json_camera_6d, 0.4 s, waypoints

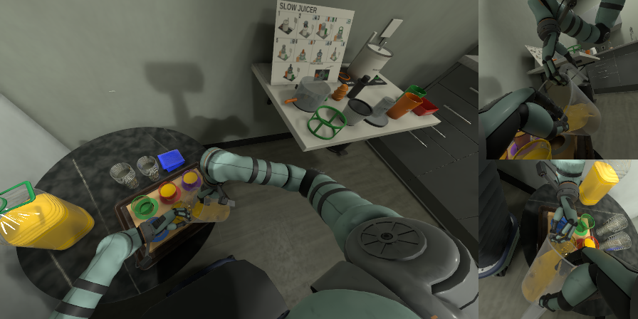R -81 146 552, 35 61 71, -93 17 32, 48, tips 12 11 105, 17 71 106, 3 71 106. L -185 219 573, 59 35 73, -40 91 -11, 0, tips 12 -34 104, 17 -44 105, 2 -46 104. Base. Head -29 39. Camera 1171, 17 -54 -83
{"right": {"position": [-0.081, 0.146, 0.552], "rotation": [-0.073, 0.772, -0.631, -0.932, 0.172, 0.318], "gripper": 0.048, "thumb": [0.012, 0.011, 0.105], "index": [0.017, 0.071, 0.106], "middle": [0.003, 0.071, 0.106]}, "left": {"position": [-0.185, 0.219, 0.573], "rotation": [0.702, 0.225, -0.676, -0.397, 0.911, -0.109], "gripper": 0.000, "thumb": [0.012, -0.034, 0.104], "index": [0.017, -0.044, 0.105], "middle": [0.002, -0.046, 0.104]}, "base": [0.000, 0.000, 0.000], "head": [-0.498, 0.680]}

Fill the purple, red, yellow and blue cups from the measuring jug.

{"right": {"position": [-0.104, 0.154, 0.531], "rotation": [-0.049, 0.774, -0.632, -0.936, 0.185, 0.299], "gripper": 0.033, "thumb": [0.017, 0.041, 0.098], "index": [0.018, 0.061, 0.106], "middle": [0.003, 0.058, 0.104]}, "left": {"position": [-0.205, 0.229, 0.552], "rotation": [0.716, 0.218, -0.663, -0.384, 0.916, -0.113], "gripper": 0.000, "thumb": [0.016, -0.061, 0.089], "index": [0.016, -0.027, 0.096], "middle": [0.003, -0.040, 0.102]}, "base": [0.000, 0.000, 0.000], "head": [-0.495, 0.681]}
